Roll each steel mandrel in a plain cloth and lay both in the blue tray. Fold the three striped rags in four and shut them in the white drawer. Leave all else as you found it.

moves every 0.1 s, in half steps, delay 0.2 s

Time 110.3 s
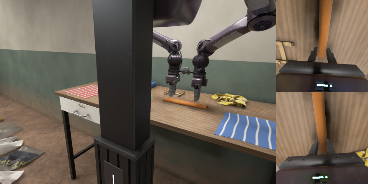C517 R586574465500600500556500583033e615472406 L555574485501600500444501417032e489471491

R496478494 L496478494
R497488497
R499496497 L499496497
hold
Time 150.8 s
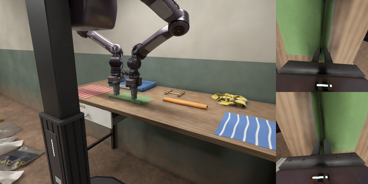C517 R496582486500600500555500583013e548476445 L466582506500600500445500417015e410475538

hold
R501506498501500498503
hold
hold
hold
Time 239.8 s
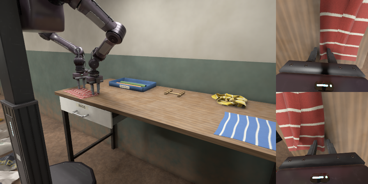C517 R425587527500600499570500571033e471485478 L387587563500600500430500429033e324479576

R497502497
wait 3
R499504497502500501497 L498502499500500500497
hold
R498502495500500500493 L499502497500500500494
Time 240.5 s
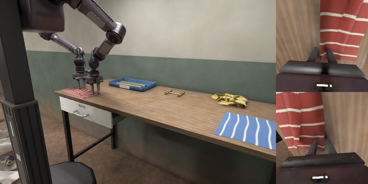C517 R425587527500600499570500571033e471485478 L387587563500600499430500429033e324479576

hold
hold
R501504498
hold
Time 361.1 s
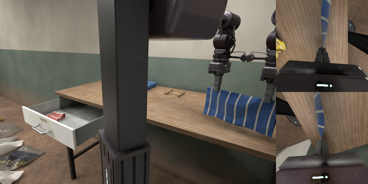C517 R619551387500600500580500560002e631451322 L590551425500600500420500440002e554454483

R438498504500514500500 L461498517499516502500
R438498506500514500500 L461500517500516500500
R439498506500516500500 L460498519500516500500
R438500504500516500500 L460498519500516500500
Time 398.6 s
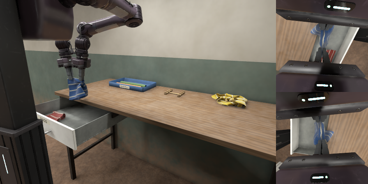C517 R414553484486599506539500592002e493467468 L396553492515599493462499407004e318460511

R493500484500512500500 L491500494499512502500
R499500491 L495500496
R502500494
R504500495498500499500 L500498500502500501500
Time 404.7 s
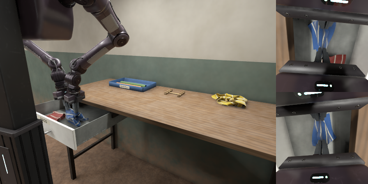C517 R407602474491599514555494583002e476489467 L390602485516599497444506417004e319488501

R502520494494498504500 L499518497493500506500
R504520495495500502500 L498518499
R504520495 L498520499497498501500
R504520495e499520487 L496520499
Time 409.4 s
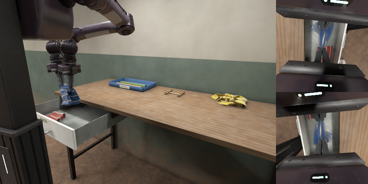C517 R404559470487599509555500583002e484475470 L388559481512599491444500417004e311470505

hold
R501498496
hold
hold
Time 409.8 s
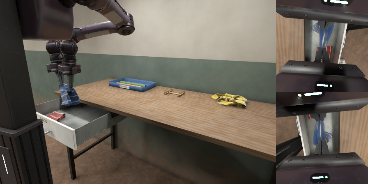C517 R404559470487599509555500583002e484475470 L388559481512599491444500417004e311470505

hold
hold
hold
hold
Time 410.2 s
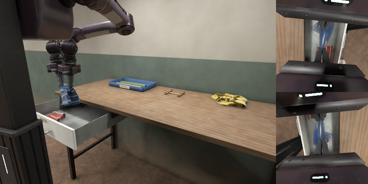C517 R404559470487599509555500583002e484475470 L387559481512599491444500417004e311470505

hold
hold
hold
hold
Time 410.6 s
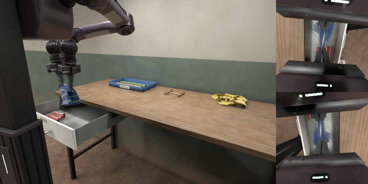C517 R404559470487599509555500583002e484475470 L387559481512599491444500417004e311470505

hold
B500501498
B498503491
B496505481
B495508471
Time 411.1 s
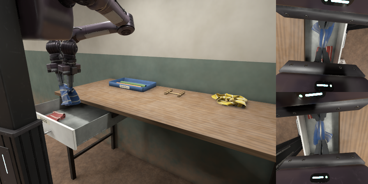C517 R404559470487599509556500583002e484475469 L388559481512599491443500417004e311470506

B494511462
B492514453
B490516446
B489518439
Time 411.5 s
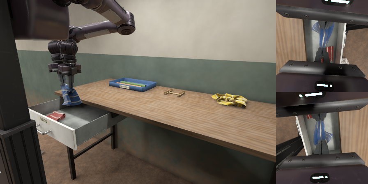C517 R406559467488599510565500576002e485475458 L391559480511599490435500424004e318470514

B489520433
B488521428
B487522425
B487523422
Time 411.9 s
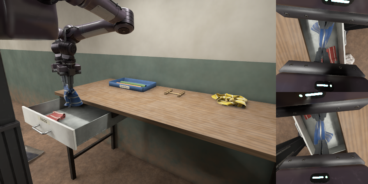C517 R407559462490599512577500564002e485475443 L395559478509599488423500437004e327470522

B487523421
B487523421
B487523423
B488523425
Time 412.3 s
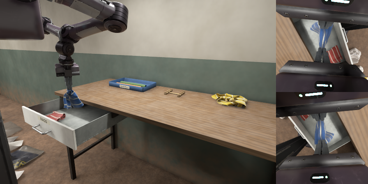C517 R409559455494599514591500541002e477475413 L401559474506599486408500460004e349470536

B489521429
B489519434
B489517441
B491515447
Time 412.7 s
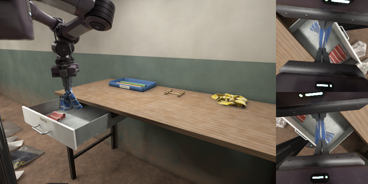C517 R408559450497599515598500520002e465475393 L404559469503599485402500481004e368470541

B492513455
B494511463
B495508473
B497505482
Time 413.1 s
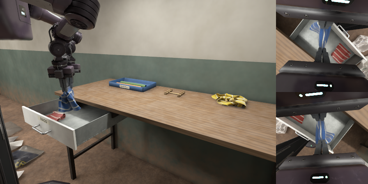C517 R407559446499599515600500505002e456475382 L406559466500599485400500495003e381470542

B498502492
hold
hold
hold
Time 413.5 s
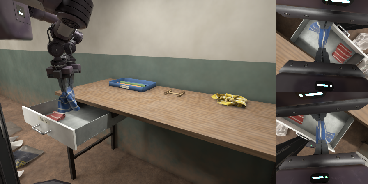C517 R407559445500599515600500502002e453475379 L407559465500599485400500498003e384470542

hold
hold
hold
hold
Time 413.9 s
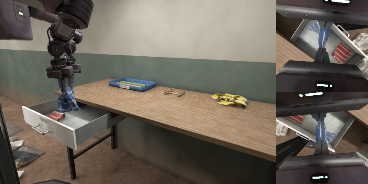C517 R407559445500599515600500502002e453475380 L407559465500599485400500498003e383470542

hold
hold
hold
R505498493500502500500 L507498492500502500500
R511498487500506500500 L517498485500506500500
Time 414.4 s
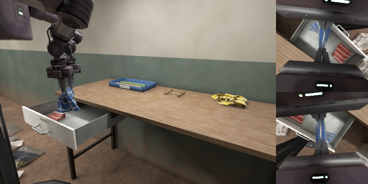C517 R407559445500599515600500502002e453475379 L407559465500599485400500498003e383470542

R521498478500512500500 L528498477500512500500
R531500469500516500500 L540498469500516500500
R537500465500518500500 L551498462501518498500
R540498464500520500500 L552498460501520498500
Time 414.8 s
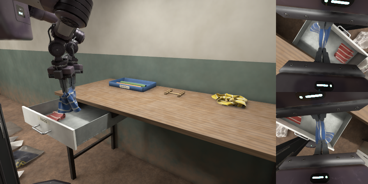C517 R412559441501599515600500494002e454474373 L413559461499599485400500506003e390471538

R540498464500520500500 L551498462500520500500
R539498466500520500500 L551498462500520500500
R538498468500520500500 L551496462501520498500
R539498466499520497500 L551496462501520498500
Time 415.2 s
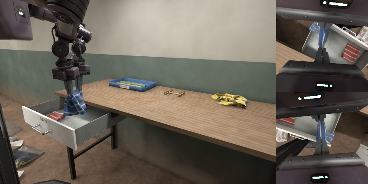C517 R420559434502599515598500481002e454473364 L423559454497599485402499519003e399472531

R539498466499520497500 L551498462501520498500
R538498468500520500500e495486453 L553500465501518498500
R537500467500518500500e493484457 L550500466500518500500
R536502469500516500500 L547500467500518500500
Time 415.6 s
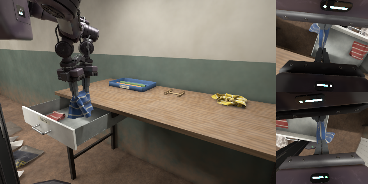C517 R429559427505599514594500466002e454471354 L435559446495599486406500534003e409471521

R534504473500516500500 L544502470501514498500
R534506475500514500500 L541504471499512497500
R533506476500512500500 L541506473498512499500
R533506476498512499500 L540506475500514500500
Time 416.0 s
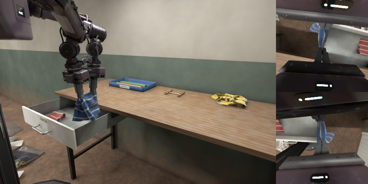C517 R438560420507599513589500454002e451468343 L447560437493599487411500546003e417470508

R530508479498512499500 L537508476501512498500
R524512482499510497500 L532512478499510497500
R516522487499508497500 L521522485498506495500
R507532492498504495500 L509530493496504494500
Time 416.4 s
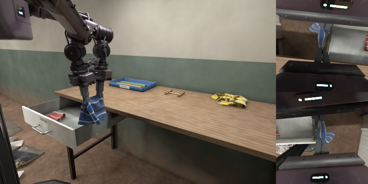C517 R445562415509599512584499446002e449468338 L456562432492599487416500554003e421470498

R501538498496502494500 L503536499496502494500e498514495
R497540501494502493500 L499540504497500492500e496514500
R494538504496500494500 L494538504497500492500
R489532506496500494500 L491534507496500494500
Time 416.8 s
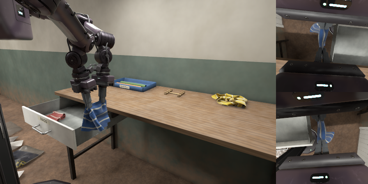C517 R447569414512599510583496444002e449471339 L458569430495599485417504556003e421472496

R481524510496500494500e507516531 L482524512496500494500
R474516518498500495500e508514533 L474516518
R468510522498500495500 L468510522497500497500
R463506522497500497500 L464506525497500497500
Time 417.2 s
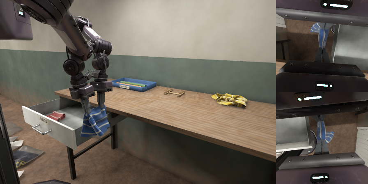C517 R444576416517598507583490445002e450476346 L455576433500598483417510555003e418477502

R463504522497500497500 L464506525498500495500
R465506523497500497500 L464506525497500497500
R465508523497500497500 L465506523497500497500
R465506523497500497500 L465506523
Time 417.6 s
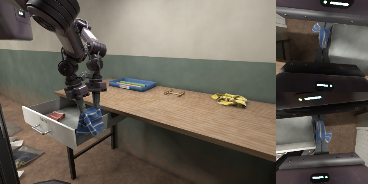C517 R436578421519598505582487445002e450480354 L447578438503598480417513555003e413478511

R463506522497500497500 L463506522497500497500
R466506521497500497500 L465506523498500495500
R466508521497500497500 L466508521
R467510519497500497500 L469512520499502497500
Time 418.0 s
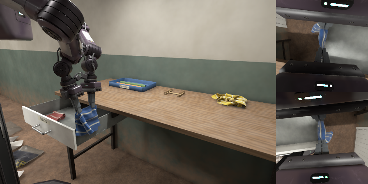C517 R429580426521598503582484445002e449486363 L440580443506598479418517554003e408479518

R470514516497500497500e491516539 L471514519497502497500
R472516517e489514539 L472516517497500497500
R472518517499500497500 L472518517497500497500
R473518515498500495500 L472516517498500495500
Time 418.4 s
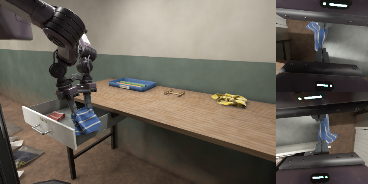C517 R423583431524597502582481446002e447490372 L433583447507597477418519555003e403480524

R475516514 L474516516
R475514514499500497500 L475516514499500497500
R481510510 L483510510
R487506506 L489506506
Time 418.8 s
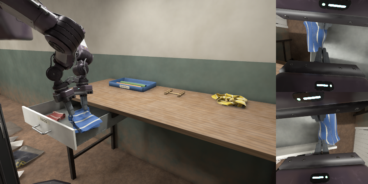C517 R417587434526596500581478446002e443494379 L428587451510597476419522554003e398481528

R496502500498500499500
hold
hold
hold
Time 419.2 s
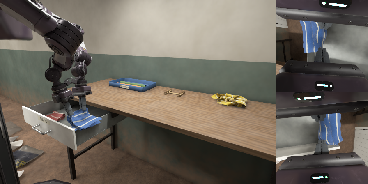C517 R416588435527596500581477446002e442496381 L427588452510596476419522554003e396481529

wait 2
R496500499e494512487
Re480532469
Re466548454
R499498497e458550453
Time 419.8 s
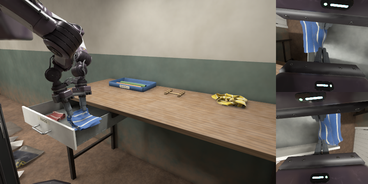C517 R415588436526596500581478446002e439499378 L427588452510596475419522554003e396481529

Re454548458
Re452544459
Re451540461
Re450534463
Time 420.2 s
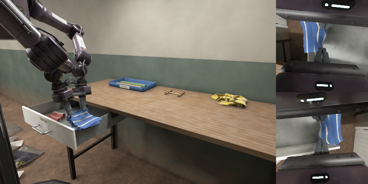C517 R416588435526596500581478446002e432507371 L427588452510596476419522554003e396481529

Re436542455
Re415552443
Re408556440
R496502499e408556440 L496502500499500497500
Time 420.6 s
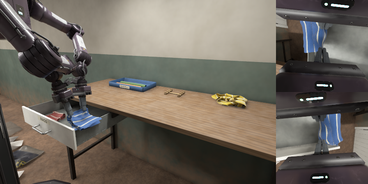C517 R416588436527596500581477446002e428510368 L427588452510596476419522554003e396481529

R493504502e396560436 L492504503
R491512494497502497500e453524473 L487508506
R489512511e505500509 L489514511499500497500
R488518515500500496500e508500518 L489520517497500497500
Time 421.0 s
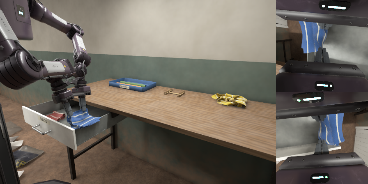C517 R414589436527596499581477446002e415518360 L425589452511596475419523554003e395482530

R484520518e505500521 L486520518e487500510
R483518517499500497500e504498523 L483518517499500497500e488498508
R482518514499500497500e504498527 L483516515500500496500
R482520512499500497500e504498527 L484518513498500495500
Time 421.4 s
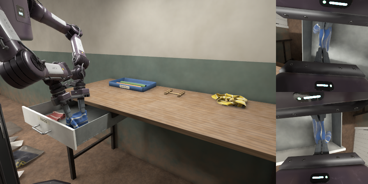C517 R412593440529596498580475446002e416518365 L423593456513596473420525554003e392482532

R484520513499500497500e502498527 L484520513
R486520509499500497500e502496527 L487522512497500497500
R486522507499500497500 L488522508498500495500
R487524506497500497500 L486524507
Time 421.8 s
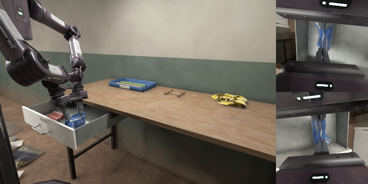C517 R408598443531595497580472446002e417518371 L419598459515595472420529553003e388483534

R487522506497500497500 L489522506499500497500
R487522506499500497500 L489522506497500497500
R488524504499500497500 L489524506498500495500
R490524505497500497500 L489524506498500495500
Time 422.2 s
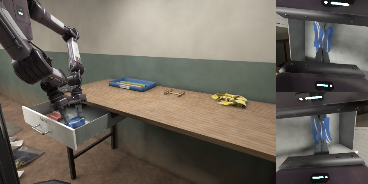C517 R406603445534594496579469447002e417517376 L417603461517594470421531553003e386486534

R489522506497502497500 L489522506
R485520505499500497500 L489520506499500497500
R488520504499500497500 L488520504499500497500
R490516503 L490516503500500496500
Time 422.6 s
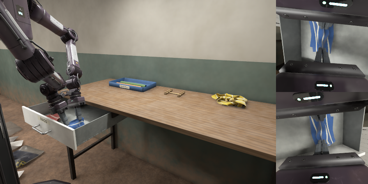C517 R403609447536593494578466447002e415517381 L414609463519593469422534552003e383488534

R490514503499500497500 L492512503
R492512503 L492512503499500497500
R492510503 L492510503
R493508502 L492508503e487508501
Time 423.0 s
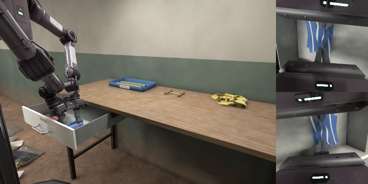C517 R402612448538592493577465448002e413517385 L413612464521592468423536552003e382490533

R494504500 L496504500e484508502
hold
L499500497
hold
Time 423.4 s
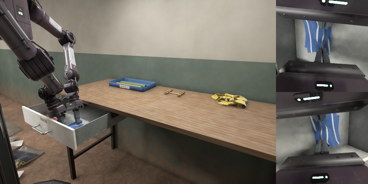C517 R401613449538592493577465448002e413517386 L412614465522592468423536552003e380492533

hold
hold
R499500497
hold
R499502497
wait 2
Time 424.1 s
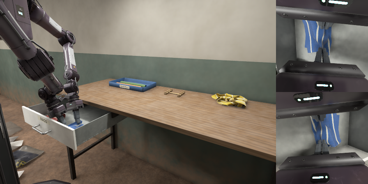C517 R401614448537592493577465448002e413517386 L412614465521592468423536552003e380492533

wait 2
R496496499 L497494501
R496492500 L495490502
R493486502499500502500 L492486503502500501500
R488480504501500503500 L489482506503500503500
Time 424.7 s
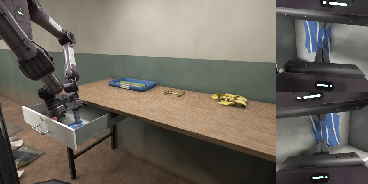C517 R400613449537592493577465448002e413517386 L411613465522592468423536552003e379491534

R487478506501500503500 L487478506
R487478506501500503500 L487478506501500503500
R485478505503500503500 L486478509503500503500
R486480507503500503500 L486480509503500503500
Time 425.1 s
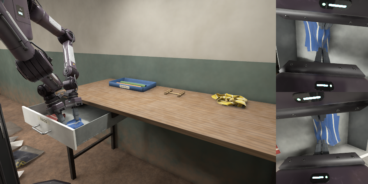C517 R398609450535593494578467448002e412518385 L409609467519593469422534552003e378488537

R483486510503500503500 L483488510504500506500
R479494511502500505500 L478494513504500506500
R475498514502500505500 L475498514504500506500
R473502515504500506500 L474502516505500504500
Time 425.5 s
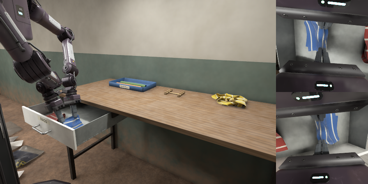C517 R394606453532595496579471447002e410519384 L405606469516595471421529553003e376485539

R473504515504500506500e495496517 L474502516505500504500
R475504514504500506500e495496519 L473502515504500506500
R475502514 L474502516504500506500
R477502510503500503500 L478502513502500505500
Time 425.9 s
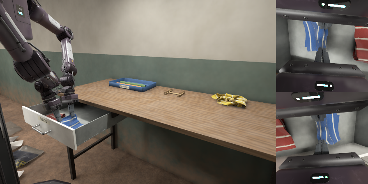C517 R389606457528596499581476446002e409519387 L400606473512596474419524554003e374484540

R482500508503500503500 L484502509
R488500504503500503500 L490500505502500501500
R493500502 L495500502
L498500499502500501500
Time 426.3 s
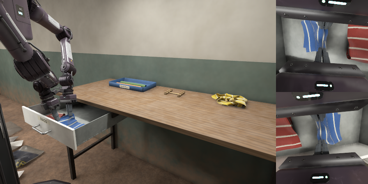C517 R385607459526597501581479446002e407519389 L396607475509596475419522554003e372484541

hold
hold
hold
hold
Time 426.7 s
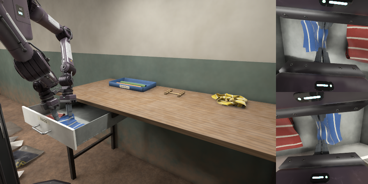C517 R385607459526597501581479446002e407519389 L396607475509597476419521554003e373484541

hold
hold
L501498498
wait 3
Re492506488
Re485512477
Re482514474
Re484512474
